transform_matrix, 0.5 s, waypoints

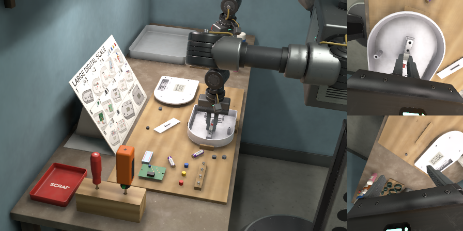R 450 -291 199, 11 -9 -99, 64 77 0, 110. L 422 64 44, 0 0 -100, 100 1 0, 12. Base. Camera 311 1420 936, 16 -83 -53, -98 -21 5
right matrix: -0.760 0.641 0.107 0.450 0.635 0.768 -0.088 -0.291 -0.139 0.001 -0.990 0.199; gripper: 0.110
left matrix: -0.013 1.000 0.002 0.422 1.000 0.013 0.004 0.064 0.004 0.002 -1.000 0.044; gripper: 0.012
base: 0.000 0.000 0.000

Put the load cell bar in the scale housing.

left gripper: 0.027
